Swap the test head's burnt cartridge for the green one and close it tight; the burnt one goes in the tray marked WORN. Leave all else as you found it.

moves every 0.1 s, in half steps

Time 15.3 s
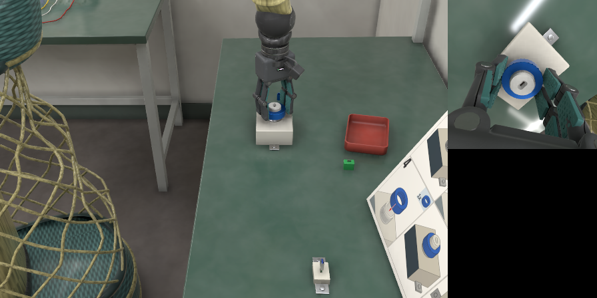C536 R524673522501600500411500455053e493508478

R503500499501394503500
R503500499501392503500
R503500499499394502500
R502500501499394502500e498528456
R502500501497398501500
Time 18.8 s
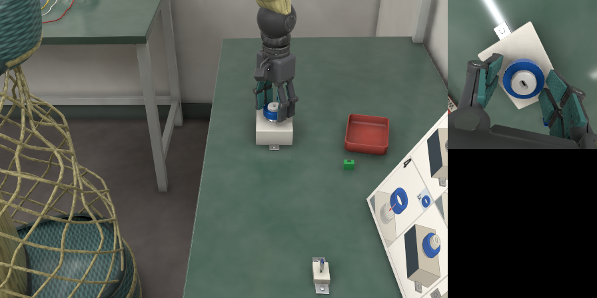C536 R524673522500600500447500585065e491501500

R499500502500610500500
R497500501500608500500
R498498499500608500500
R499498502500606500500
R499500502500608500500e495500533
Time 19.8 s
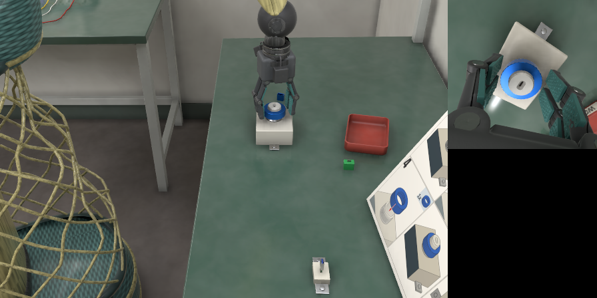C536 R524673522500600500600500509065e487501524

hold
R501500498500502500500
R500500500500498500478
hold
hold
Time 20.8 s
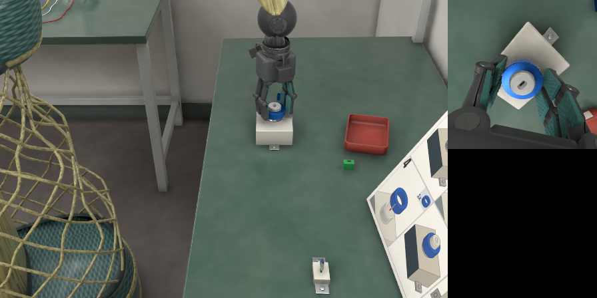C536 R524673522499600500590500544054e488500522

R502498501501392498500
R502498501501392498500
R502498501501392498500
R502500501500390500500
R501500498500392500500
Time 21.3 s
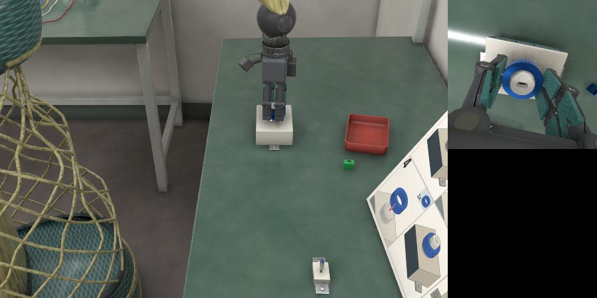C536 R524673522500600500510500600054e489500512

R503500499502394501500e507504442
R501500498502392501500
R501500498500392500500
R503500499500392500500e508510433
R503500499502392501500
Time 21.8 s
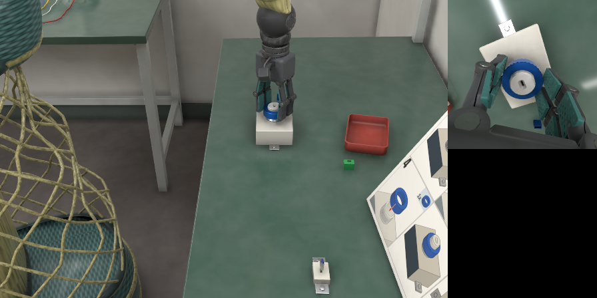C536 R524673522500600500421500561054e491502498

R503500499502392501500
R503500499502392501500
R503500499502394501500
R503500499502392501500
R503500499501392503500
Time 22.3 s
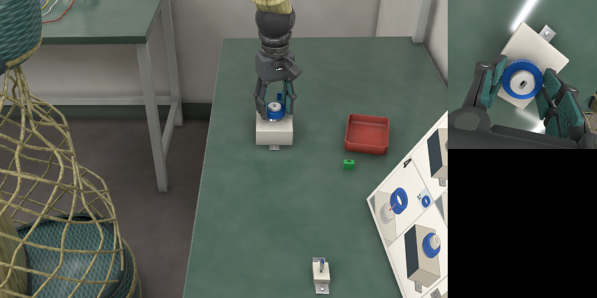C536 R524673522501600500406501465054e492507480

R503500499499392502500
R503500499499392502500e499534432
R502500501499394502500
R502500501499394502500
R502500501499392502500e499532454
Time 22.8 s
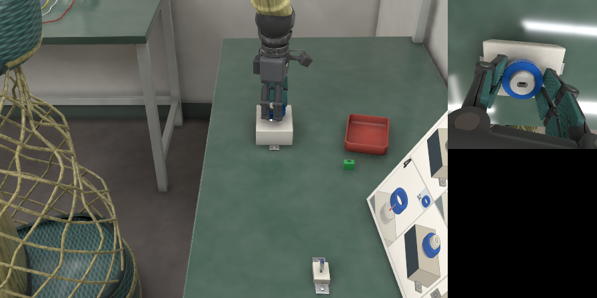C536 R524673522501600501480501402054e492514465

R502500501499398502500
R502500501497434501500
R502500501497476501500
R502500501
hold
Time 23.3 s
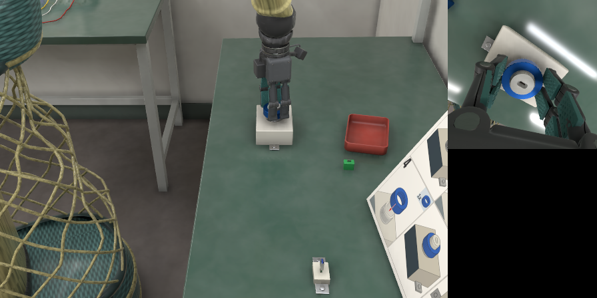C536 R524673522500600501520501402054e492518459

R502500501498500499511
R502500501498502499500
R500500500498510499500
R500500500500530500500e501498506
R499498502500552500500
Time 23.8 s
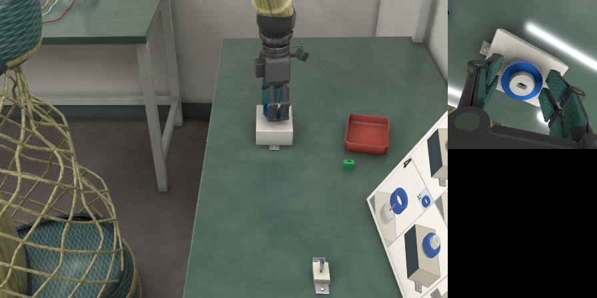C536 R524673522500600501504501400065e492517460

R499498502500576500500e502484526
R499498502500596500500
R500500500500604500500e501476542
R500500500500608500500
R498498499500610500500e501474553
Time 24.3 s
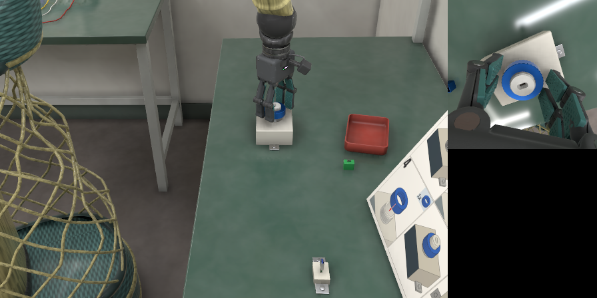C536 R524673522500600501422500438065e492511470

R500498500498610499500
R499500502498608499500
R499500502500610500500e498476564
R499498502500608500500
R500498500500608500500
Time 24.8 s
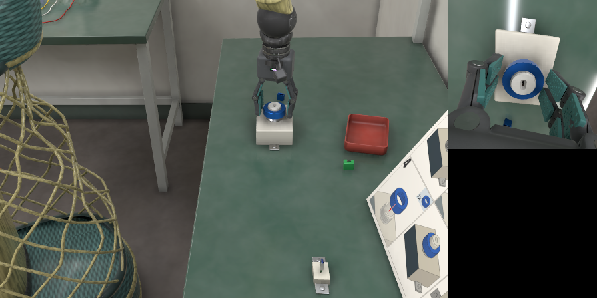C536 R524673522500600500407500536065e492504488

R500498500500608500500
R499500502500608500500
R499500502500608500500
R498500499500610500500
R498498499500608500500
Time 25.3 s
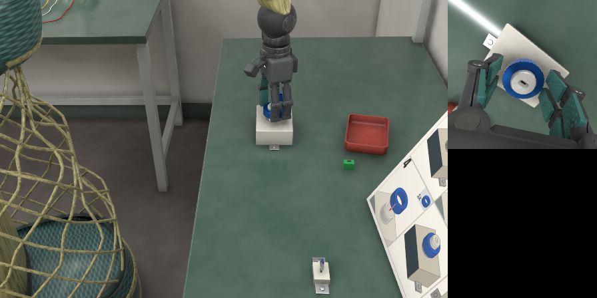C536 R524673522500600501484499599065e490501504

R499500502500608500500
R499500502500608500500
R499500502499608502500e494498542
R500498500499608502500
R500500500500608500500
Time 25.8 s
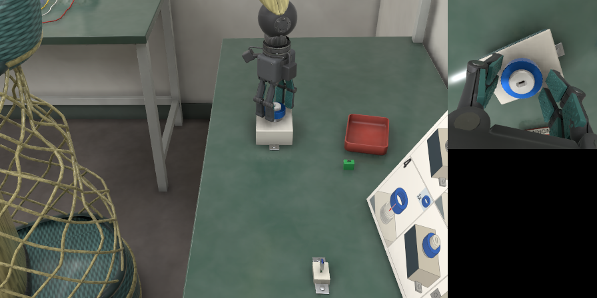C536 R525673522500600500577500564065e489500516

R500500500498608499500
R499498502500606500500
R499498502500570500500
R500500500500528500500
R500500500
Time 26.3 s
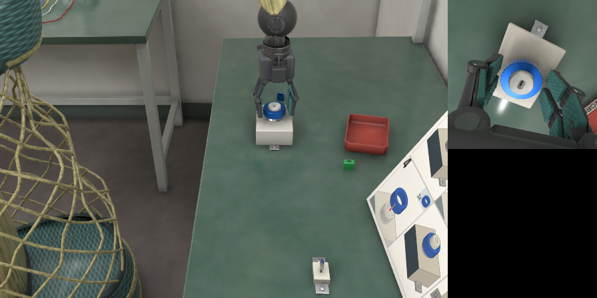C536 R525673522500600500600500504065e487500525

R500500500500498500478
hold
hold
hold
R502498501499496497500
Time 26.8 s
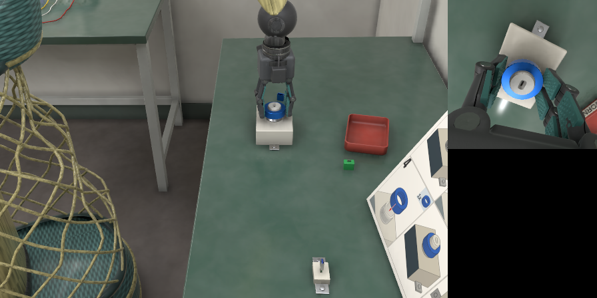C536 R524673522499600500600501505053e487500525

R502498501499464497500e503498481
R502498501500420500500
R502498501501398498500
R502498501501394498500
R500498500501394498500
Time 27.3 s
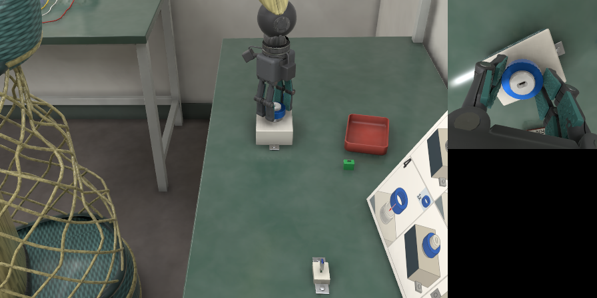C536 R524673522500600500574500568053e488500517

R502498501500392500500
R502498501500392500500
R502498501502392501500
R501498498502392501500e507504442
R501498498500394500500
